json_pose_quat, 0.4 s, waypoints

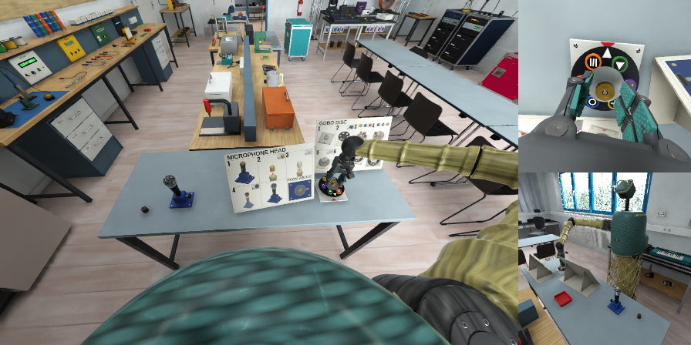R 590 -489 943, 0 0 -100, 33 94 0, 47. Base. Head -10 50. Camera 126 -15 1650, 63 -11 -77, -17 -98 0
{"arm": {"position": [0.590, -0.489, 0.943], "rotation": [0.000, 0.166, 0.986, 0.000], "gripper": 0.047}, "base": [0.000, 0.000, 0.000], "head": [-0.176, 0.873]}

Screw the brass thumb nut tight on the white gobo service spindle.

{"arm": {"position": [0.591, -0.489, 0.944], "rotation": [0.001, 0.056, 0.998, 0.001]}, "base": [0.000, 0.000, -0.001]}
